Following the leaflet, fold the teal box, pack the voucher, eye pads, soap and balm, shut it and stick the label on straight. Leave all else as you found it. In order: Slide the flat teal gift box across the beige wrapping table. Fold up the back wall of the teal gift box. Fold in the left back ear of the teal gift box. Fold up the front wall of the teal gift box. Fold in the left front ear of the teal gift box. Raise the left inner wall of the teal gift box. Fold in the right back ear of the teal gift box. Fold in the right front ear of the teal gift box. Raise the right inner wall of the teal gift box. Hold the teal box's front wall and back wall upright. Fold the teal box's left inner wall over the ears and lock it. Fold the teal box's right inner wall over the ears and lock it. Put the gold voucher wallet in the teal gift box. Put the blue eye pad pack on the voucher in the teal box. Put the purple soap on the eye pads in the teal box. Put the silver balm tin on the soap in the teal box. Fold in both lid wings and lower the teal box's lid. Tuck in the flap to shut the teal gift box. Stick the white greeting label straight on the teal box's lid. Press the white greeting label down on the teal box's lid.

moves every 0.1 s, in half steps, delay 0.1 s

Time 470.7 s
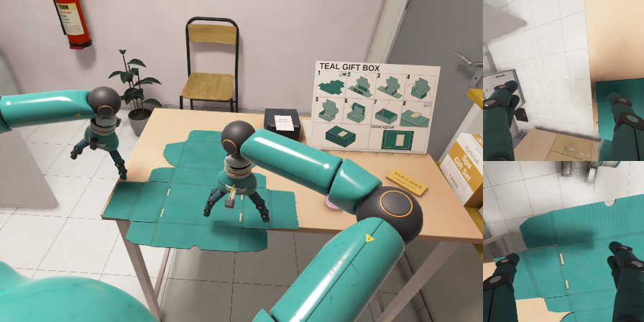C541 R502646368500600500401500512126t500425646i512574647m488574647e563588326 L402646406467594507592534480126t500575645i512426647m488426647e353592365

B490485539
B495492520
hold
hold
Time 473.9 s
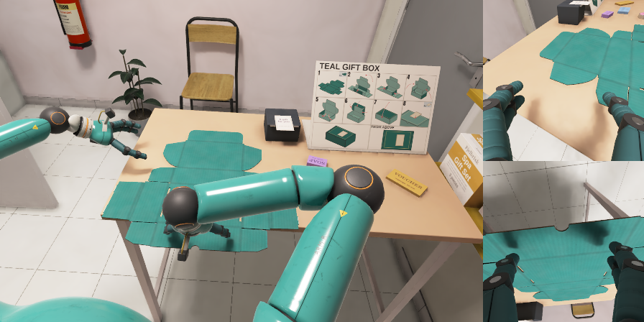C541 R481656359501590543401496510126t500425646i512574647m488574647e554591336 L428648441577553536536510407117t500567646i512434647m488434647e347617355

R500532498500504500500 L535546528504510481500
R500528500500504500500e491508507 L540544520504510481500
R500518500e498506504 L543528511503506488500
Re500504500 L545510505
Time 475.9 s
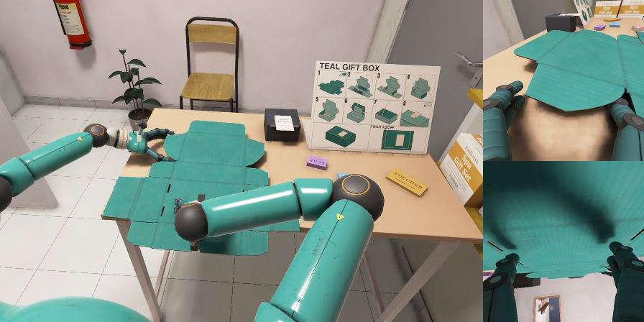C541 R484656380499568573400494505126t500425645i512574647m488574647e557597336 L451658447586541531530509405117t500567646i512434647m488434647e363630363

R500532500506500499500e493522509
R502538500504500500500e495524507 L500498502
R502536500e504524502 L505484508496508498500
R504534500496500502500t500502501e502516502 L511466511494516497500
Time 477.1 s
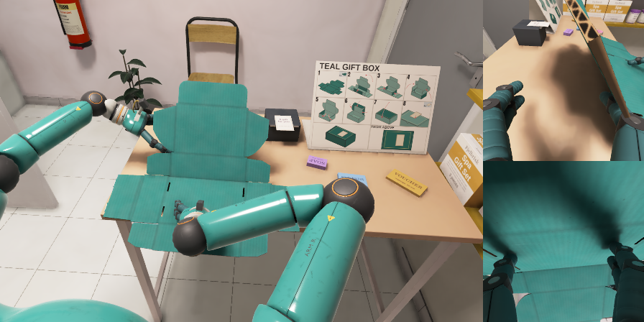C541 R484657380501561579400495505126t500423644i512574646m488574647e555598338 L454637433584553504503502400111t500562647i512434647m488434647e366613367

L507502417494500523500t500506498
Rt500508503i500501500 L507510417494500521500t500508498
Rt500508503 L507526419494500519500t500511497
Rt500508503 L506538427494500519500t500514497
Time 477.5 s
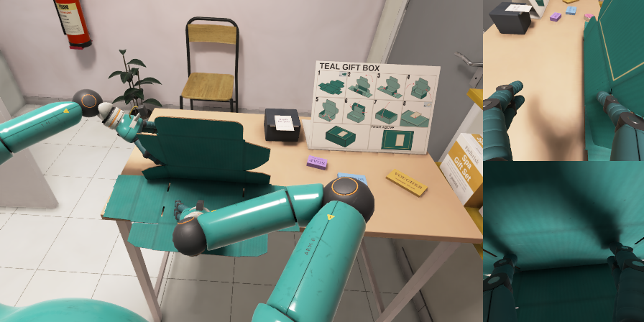C541 R484659380500562578400494504126t500425645i512577645m488574647e556599337 L454637416576565503502502400108t500559647i512434647m488434647e356608362

Ri500496502 L499536456t500514496
L499516488498500504500
Ri500496502 L500506500498500502500
Ri500495502
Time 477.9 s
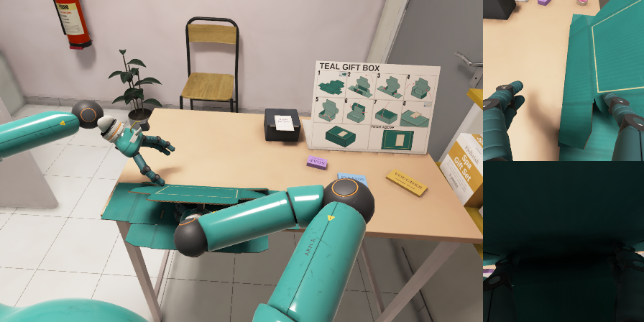C541 R484659380500562579400495504126t500425645i512577645m488574647e555599338 L454642408571570502503500400119t500569645i512434647m488434647e354607360

Rt500506503
Ri500494502 L501504508t500504499
L500490538t500503499
Ri500494503 L502476570t500502500e541490522
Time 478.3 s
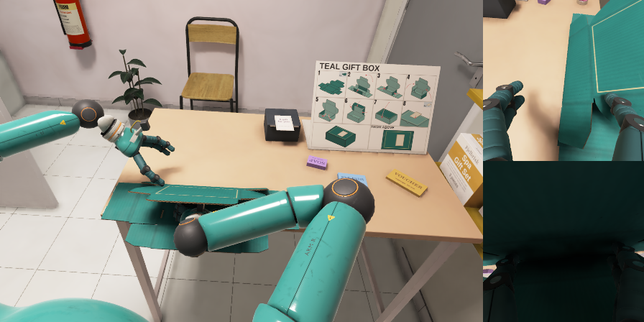C541 R484659380500562579400495504126t500424646i512576646m488574647e555599338 L454642409571571502503500400121t500572644i512434647m488434647e356607362

Ri500493503 L501476588t500499500
L500488593502500500500t500498501
Ri500492503 L496506591502500496500t500497501
Rt500507502 L491520585501498490500
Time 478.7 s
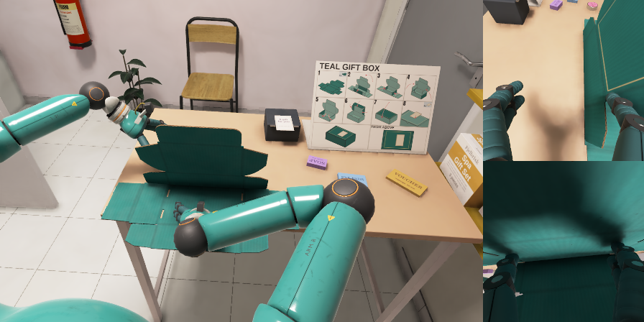C541 R484659380500562579400495504126t500424646i512576646m488574647e555599338 L454637427571570501502500400120t500571644i512434647m488434647e369608368

Ri500492503 L473534569501492488500t500498501
Ri500491503 L455542551501484490500t500498501i500501500m500501500
L443542530503476494500t500495502i500504501m500504501
Ri500490503 L441542510506474499500t500491502i500507501m500507501
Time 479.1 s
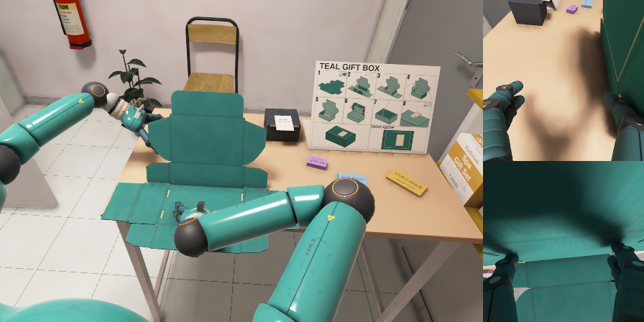C541 R484659380500562579400495504126t500424645i512576646m488574647e555599338 L447644440576564507510500400117t500568646i512434647m488434647e368614368

Rt500508503 L455536495508478503500t500497500i500502500m500502500
Ri500490504 L476532486512486503500t500497500i500503500m500503500
Ri500489504 L490530483515490504500t500487501i500510501m500511501
Rt500509503 L494528481515490504500t500500499i500501500m500501500
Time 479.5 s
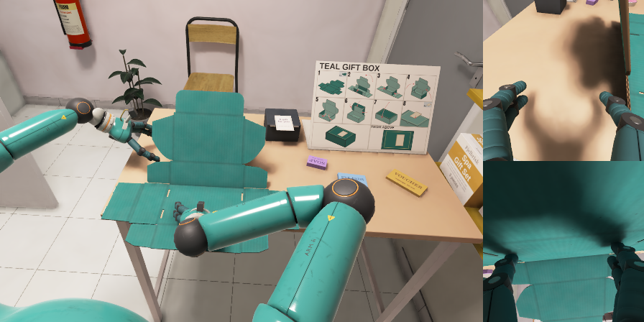C541 R484659380500562579400495504126t500424645i512576646m488574647e555599338 L439651438573564523524508403106t500562647i512439647m488439647e355615361

Ri500488504 L499516470512492503500t500492501i500507501m500507501
L501504458506494503500t500507498i500496499m500496499
Rt500509504i500487505 L503498453502494504500t500504499e467468475
Rt500510504 L503496451502492504500t500504498i500497499m500497499
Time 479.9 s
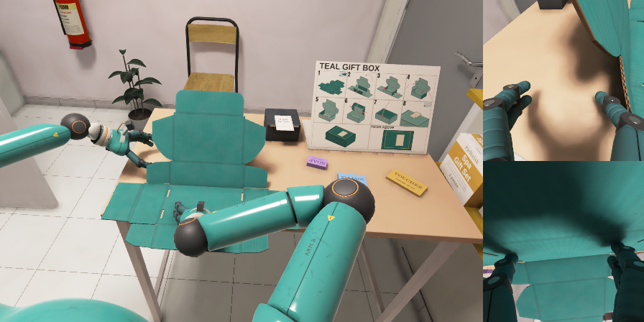C541 R484659380500562579400495504126t500424645i512576646m488574647e556599338 L438653430570564533529516406098t500558647i512443648m488443648e347611355

Ri500487505 L500496448499488506500t500496500i500502500m500502500
L502496447497484508500t500496500i500503500m500503500
Ri500486505 L509498449495482511500t500496500i500502500m500502500
L517498452491480513500t500491500i500506501m500506501
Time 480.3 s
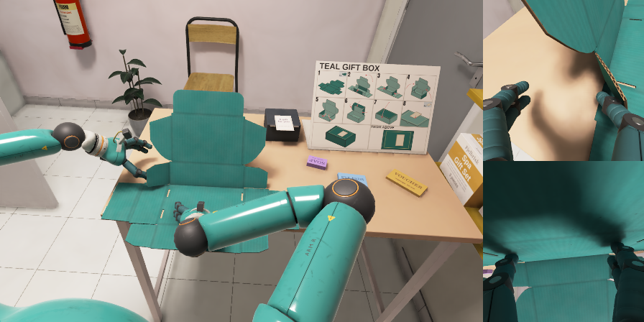C541 R484659380500562579400495504126t500424645i512576646m488574647e556599337 L438652419563567539537518409096t500556646i512443647m488444647e342604351

Rt500511504i500485505 L526500459491478513500t500480499i500514501m500514501
L533500466491476513500t500477498i500518500m500518500
L538498476490472515500t500473496i500522499m500522499
Ri500484505 L543496485490470515500t500481496i500518498m500518498e563486543
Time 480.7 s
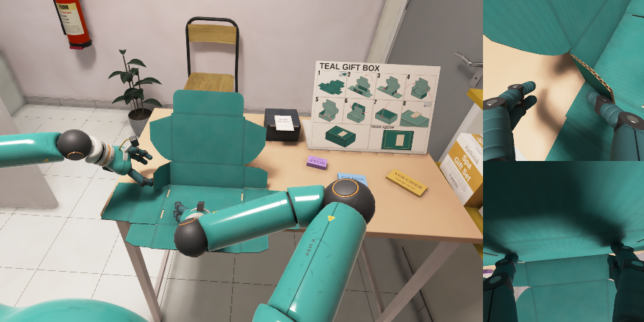C541 R484659380500562579400495504126t500424645i512576646m488574647e556599337 L444651410549575544550517415060t500535645i512458648m488458648e348601355

L542498497490468515500t500519501i500491499m500491499
L539498508488468515500t500517503i500497500m500497500
Rt500512504 L536500518485470514500t500527501i500489500m500488500
Ri500483505 L535502524485472514500t500514500i500499500m500499500
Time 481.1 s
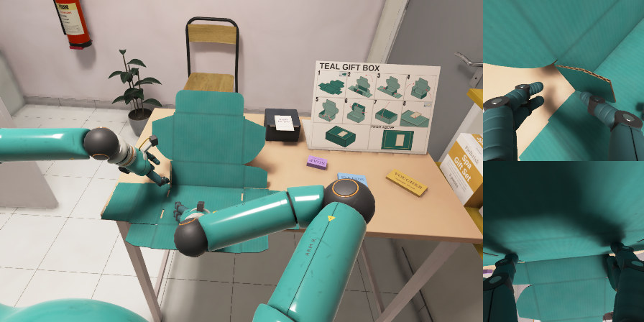C541 R484659380499562579400495503126t500424645i512576646m488574647e556599337 L452650409530583547566517427061t500539646i512461647m488461647e364599365

L531506529487472513500t500514499i500496500m500496500
L528508531489476511500
Rt500513504i500482505 L517510528492486505500t500503500
L508510521t500499500
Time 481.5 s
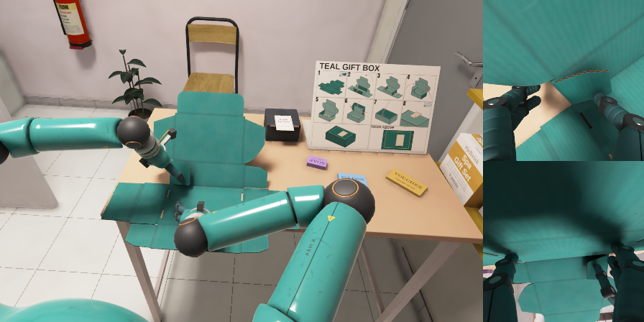C541 R484659380500562579400495504126t500424645i512576646m488574647e555599338 L457651414514589543577518439080t500554645i512457647m488458647e377598369

L506508517500500500500t500490501i500504500m500504500
Ri500481506 L501504510t500483500i500508499m500508499
L480498480504500504500t500479500i500512499m500511499
Rt500514505i500481506 L458492448507500507500i500510499m500508499
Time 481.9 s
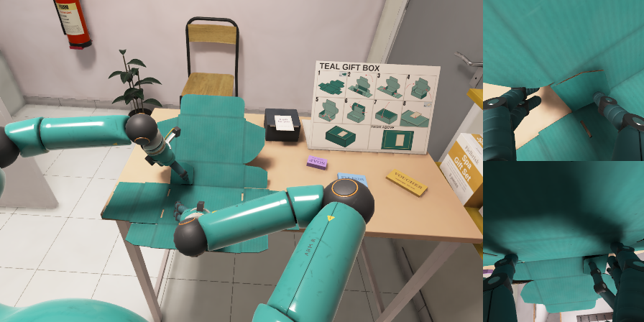C541 R484659380500562579400495504126t500424645i512575646m488574647e555599338 L457652415513589543578517440067t500546645i512461646m488462646e376598369

L450490429505502510500t500503500i500494500m500493500
R504532502t500514505i500480506 L452490429503504510500t500506500i500493500m500493500
R504524502490500503500 L462492432501508510500t500508500i500492500m500492500e466476482
R504514502i500480506 L475494434497510512500t500501500i500499500m500498500
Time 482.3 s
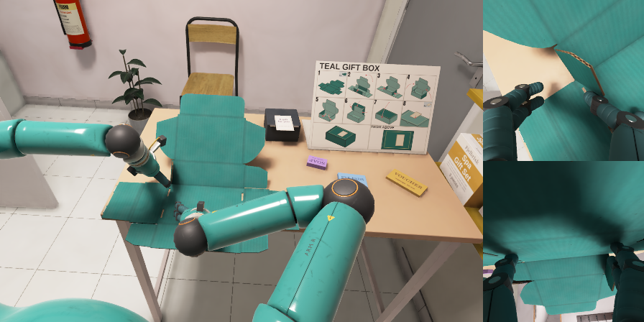C541 R484659380500562578400495504126t500424645i512575646m488574647e555599337 L447649401509588547576525440063t500541645i512461646m488461646e367594365

R506504501490500503500t500514505i500480506 L487494437496514515500
R506494503488500501500 L498498440496516517500t500497500i500503500m500503500
R513484511478498500500 L508498441496520519500t500495500i500504500m500504500
R520476516470498499500t500499500i500493502 L516500440496522521500t500497500
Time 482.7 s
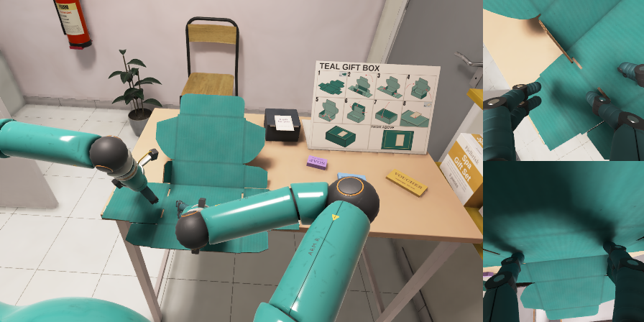C541 R484658380499568573400495504115t500436650i512562651m488574647e558595335 L444648387504590544566531431063t500540645i512461646m488461646e368591365

R522480518466498500500t500490497i500508498 L522502441498524520500t500495499i500504500m500504500
R522490520464498500500t500489496i500515496 L524504443498524520500t500489498i500509499m500508499
R524498521462498500500t500492496i500515495 L526508445500526522500t500498500i500502500m500502500
R524500521462500500500t500496498 L530510444504526522500t500502501i500499501e572486512
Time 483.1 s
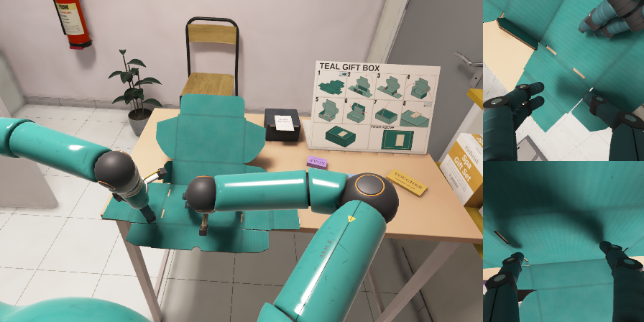C541 R490655384499585553400496504126t500428647i512567649m488574647e561590331 L449649374498590543547539421048t500532644i512468646m488467646e380589368

R524498522464500500500 L534512444506526521500e581484509
R522498522464498498500i500502499 L536514444508528519500
R523500524462498498500 L536518444510528517500i500499500e589488500
R522504522464500500500 L533524450510524517500e590476492
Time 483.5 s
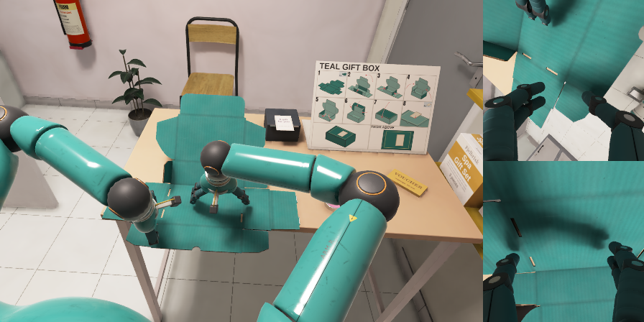C541 R495655388499596527400498504126t500425646i512574647m488574647e558589333 L456651362494587549523549416054t500536646i512465647m488466646e398586369

R518510518470500499500 L521540472507516511500e570496492
R513516513476500499500 L512556495507508505500e542522501
R507524509484500500500 L504544520508502501500
R503530506490500499500 L502518534510500501500
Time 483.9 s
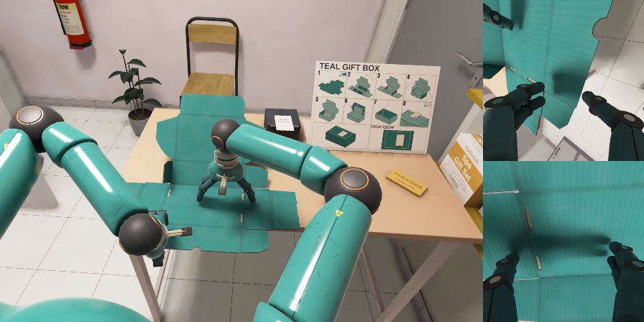C541 R498657391499600506400499505126t500425646i512574647m488574647e554592337 L460661357493583556510556418054t500536646i512465647m488466646e409588369

R500532504492500499500 L501504526508500501500
R500530504494500499500
R502532502
hold
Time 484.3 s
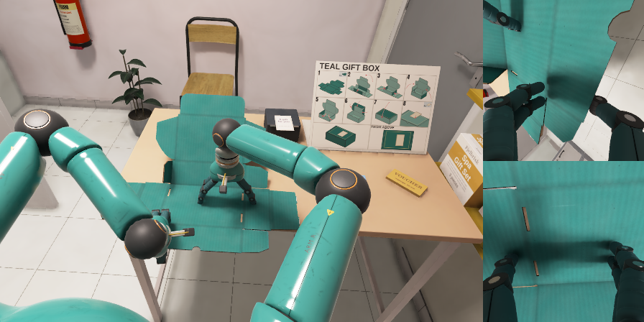C541 R498660392499600501400499504126t500423645i512574646m488574647e552594339 L460661361492580560510560421055t500537646i512465647m488466646e409588369

R502532502498500498500t500502501
hold
Rt500503502
Rm500501500
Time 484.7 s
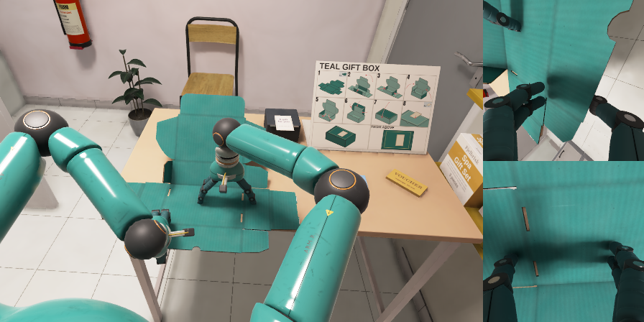C541 R498660392499600501400499504126t500423645i512574646m488574647e552594339 L460661361492580560510560421055t500537646i512465647m488466646e409588369

Rt500504502
L501502506t500499500
Ri500501501 L501502508
Rt500505502
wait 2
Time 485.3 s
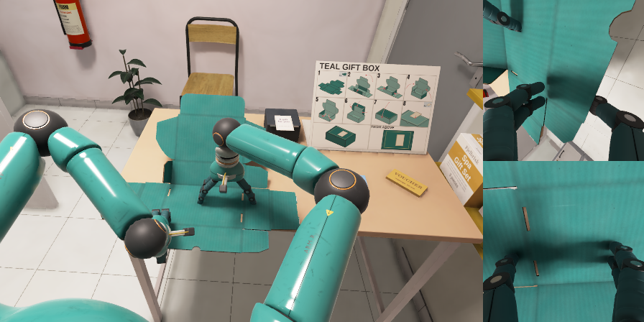C541 R498660392499600501400499504126t500424645i512574647m488574647e552594339 L460661362492580560510560421055t500537646i512465647m488466646e409588369

L502482504
L503462506
Rt500505501i500500499 L503452512
L504452520
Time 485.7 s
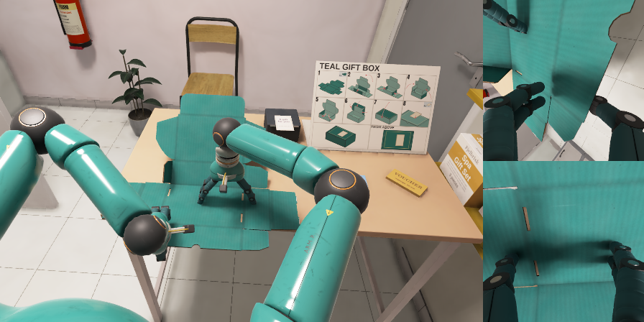C541 R498660392499600500400499504126t500424645i512574647m488574647e552594339 L461656362492580560510560421056t500538646i512465647m488466646e407584368

L503454530494500499500t500496500
Rt500506503i500499500 L502458536488500497500
Rt500507503 L503464544484498498500t500495499
L503472550482498498500t500494499
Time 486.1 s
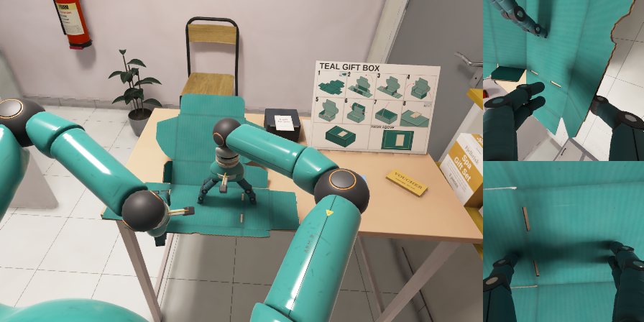C541 R498660392499600501400499505126t500423644i512575646m488574647e552594339 L461647367493583555510556418057t500540646i512465647m488466646e398581367

L502482556481500496500t500493499
Rt500507503 L502490560481500496500t500492499
Rt500508503 L503502562481500496500t500491499e470508501
Ri500498501 L503512562483500496500t500491499
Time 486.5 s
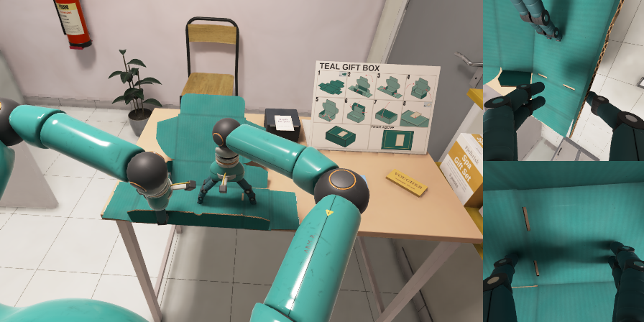C541 R498660392499600501400499505126t500424645i512575646m488575646e552594339 L461644378494590543511543411058t500540646i512465647m488466646e391582368

Rt500508504m500499500 L502522558490500497500t500491499
L503526546t500490499
Ri500498502 L503508508
Rt500509503i500498502 L501488468
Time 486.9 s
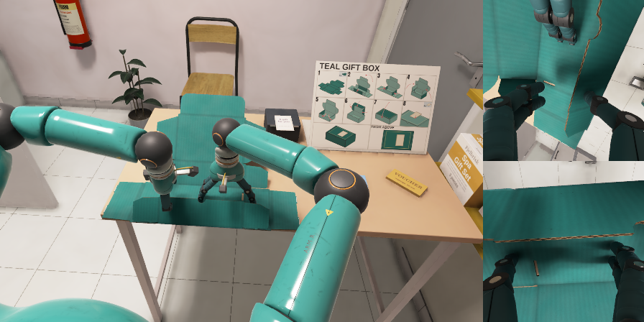C541 R498660392500600501400500505126t500424645i512575646m488575646e552594339 L461648386495593537512537408056t500538646i512465647m488466646e390585369

R502532500i500497502 L498486446500498500500
Ri500497501 L494496442500496500500t500495499
L480506450496488500500t500497499
L468512461492480499500t500499500
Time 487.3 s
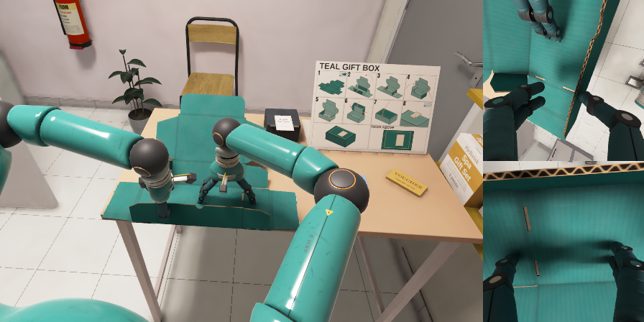C541 R498660392499600501400499505126t500424645i512575646m488575646e552594339 L460645375495593537514537408049t500531645i512465647m488466646e390583368

Rm500498501 L457514472488474497500t500501500
Ri500496502 L449514479488470497500t500505501
L443518490489470495500t500506501e445506492
Rt500509504i500495502 L438524501493470491500e432510487
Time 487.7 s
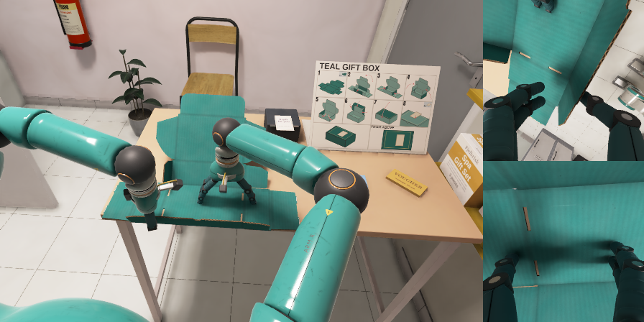C541 R498660392500600501400499505126t500424645i512575646m488575646e552594339 L450648368491595528533530410051t500533645i512465647m488466646e381584367

L435528513497472488500e420516483
L440528521501476488500e421516478
Rm500498501 L461518534501482490500
Rt500510503 L487506546501486494500
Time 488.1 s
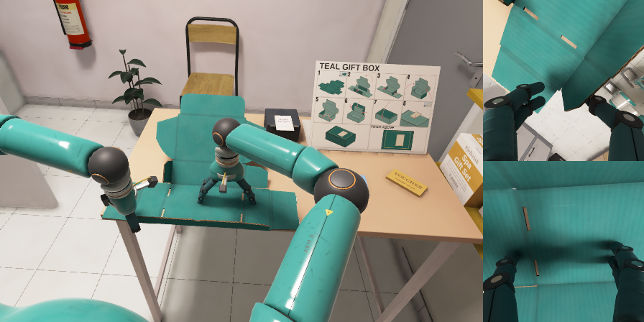C541 R498660392499600501400499505126t500424646i512575646m488574646e552595339 L437653371494597525552525418054t500536646i512465647m488466646e366587363

Ri500495502 L499502550499488494500
L502502552499486492500
L507504549498482484500
Rt500510504i500494502 L515504545496480478500i500501500
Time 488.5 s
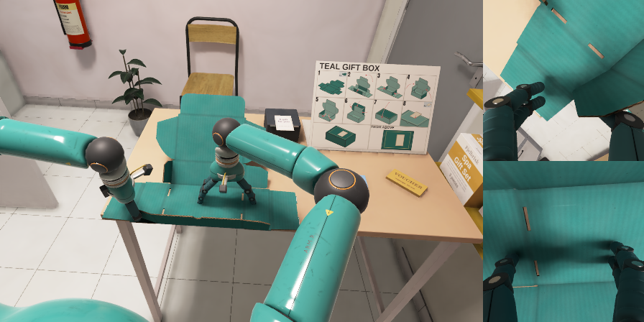C541 R498660392499600501400499505126t500424645i512575646m488575646e552594339 L437653381498597524562521424055t500537646i512465647m488466646e363589362

Rm500497501 L522502536491480475500t500495499i500503499m500503500
Rt500511504 L531500525489482473500t500490498i500507499m500506500
Ri500494502 L539496512487486471500t500482496i500513498m500513498
L547494503485490473500t500482495i500515497m500515497e500506502
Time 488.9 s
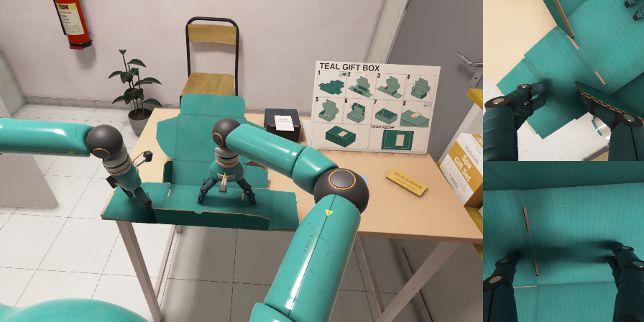C541 R498660392499600501400499505126t500424645i512575646m488574646e552594339 L442653387513597518574503433044t500530644i512469646m488469646e361593362

L549494493484498480500t500486496i500513497m500513497
Ri500493503m500497502 L549498487482506484500t500507504i500497502m500497502
Rt500512504 L548504481480516486500t500514506
L544508475479522490500i500495503m500494503
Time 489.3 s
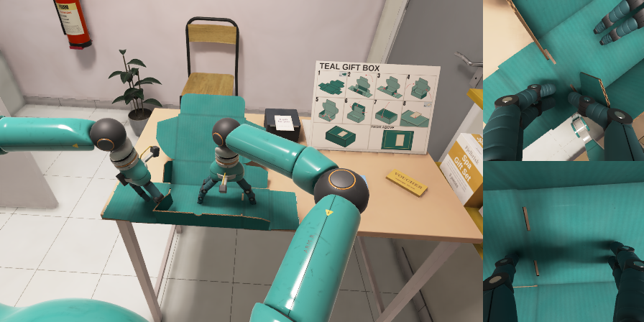C541 R498660392500600501400500505126t500424645i512575646m488575646e552594339 L453652384528596506572483433025t500520643i512478645m488479645e364595364

L539512472481528494500t500508503
L533516472485532496500t500505501
Ri500492503 L520514480490522499500
Rm500496501 L509510487t500502500
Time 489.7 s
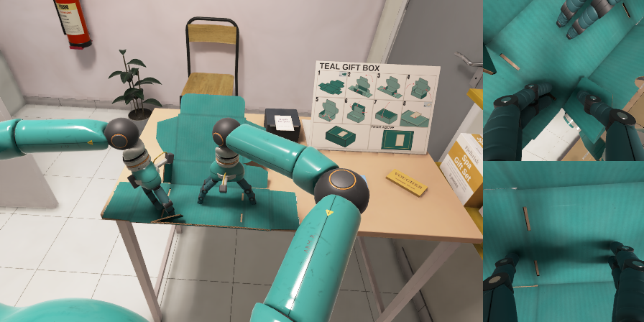C541 R498660392499600501400499505126t500424645i512575646m488575647e552594339 L461654377531594488556471422038t500530647i512475647m488475647e370599367

L503508492500500500500t500501500
L500506498t500500499
L482494520500498500500
Rt500513504 L464482542498496500500i500498500m500499500
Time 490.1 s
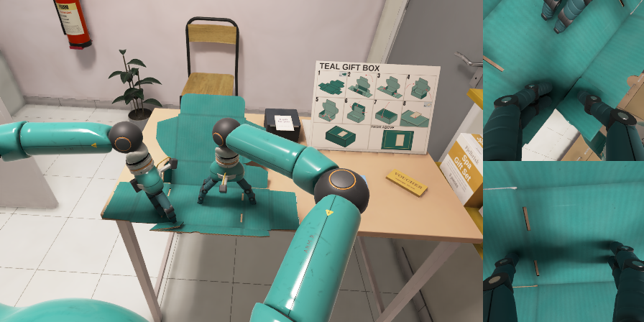C541 R498660392499600501400499505126t500424645i512575646m488574646e552594339 L461655375531594487556471422037t500529646i512476647m488475647e369599367

R502532496t500513505 L455480545498492502500e470484485
R501532490 L453484533498488502500t500501500i500497500m500497500
R500532482i500491504 L454488519500482502500t500501500
R499532476m500496502 L454492507498476504500t500502500i500496500m500496500
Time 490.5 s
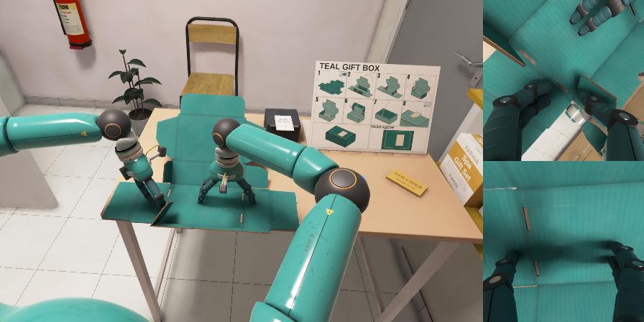C541 R498660392500600502400499505126t500425645i512575646m488574646e552594338 L451651383531594488562471427039t500529646i512473647m488473647e361596363

R499532470 L455494495496472504500
R500532466i500491503 L456498487496470504500t500503500i500496500m500497500
R500532466 L456502483496468504500t500503500i500496500m500497500
R501534468t500512504i500490503 L456502483496466504500t500503500m500497500
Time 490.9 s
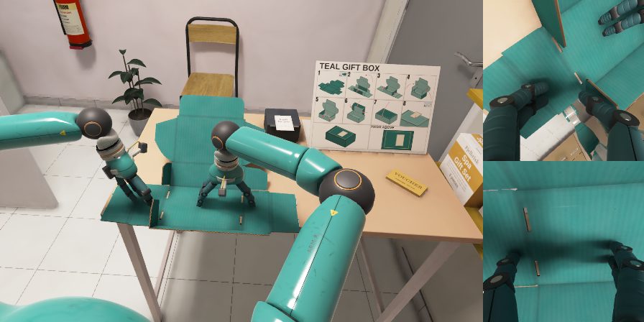C541 R498660388500600502400500504126t500425646i512575647m488574647e555593337 L441650382530595493576471442045t500532646i512469647m488470647e352594357

R501532470 L456502483496466504500t500504500i500496500m500496500
R503532472 L458502484496470504500
L475502491496482502500
R502532484
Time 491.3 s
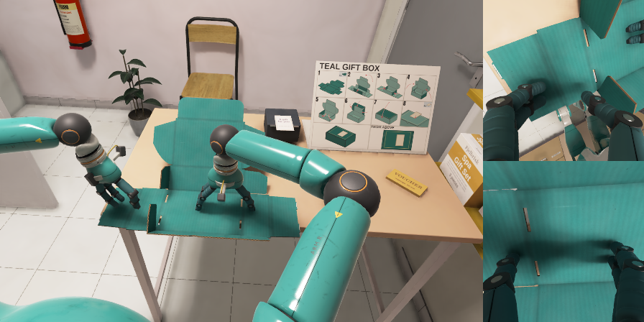C541 R498660385500600502400500504126t500425646i512575646m488574647e556593336 L432650378529596498588472462053t500536646i512466647m488466647e345593351

Rt500512503
Ri500489503
L500500502
Rt500512504i500489504
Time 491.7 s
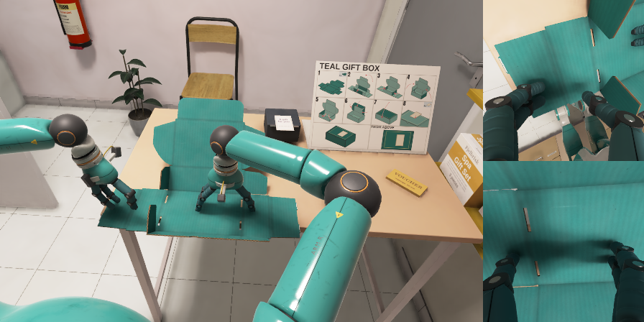C541 R498660385500600502400500504126t500425645i512575646m488574647e556593336 L432650378529596497589472463054t500536646i512465647m488466647e345593351

Ri500488504m500495501 L487502493498494496500t500501500m500499500
L466508480491482489500
R502532486 L449512471486476483500i500499500m500498500
Ri500488505 L442512468486474481500t500501500
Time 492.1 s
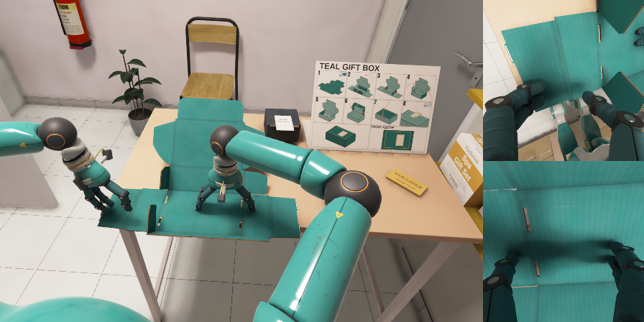C541 R498660385500600502400499504126t500425645i512575646m488574646e556593336 L425652375536593495590464475055t500537646i512465647m488465647e337593343

L449520471488476483500
Rm500496502 L461534478491482487500
L482544486493490491500
Ri500488504 L507546493498496496500
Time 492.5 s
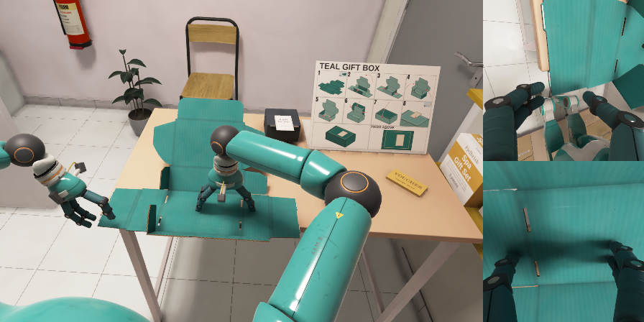C541 R498660385499600502400499504126t500425645i512574647m488574646e556593336 L417658370547588495588453490056t500537646i512465647m488464647e329593331

Rt500513505 L528538497
L542520499
L540488500
Ri500488504 L526452501e511484511
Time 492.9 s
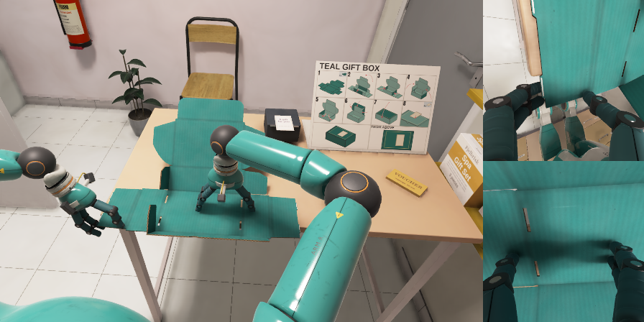C541 R498660385499600502400499504126t500425646i512574647m488574647e556593336 L424662369547588495588453490056t500537646i512465647m488464647e332596338

L516430500
L516426500
L524428501
Ri500487504 L530430501i500501499
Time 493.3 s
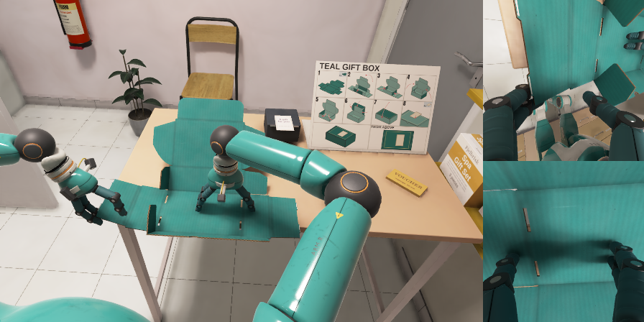C541 R498660385499600502400499504126t500425646i512574647m488574647e556593336 L428646369546588495588453490057t500537646i512463647m488464647e334592339

L538434500i500501499
L544438499
Rm500497502 L552444500
L558450500i500502500e542480538
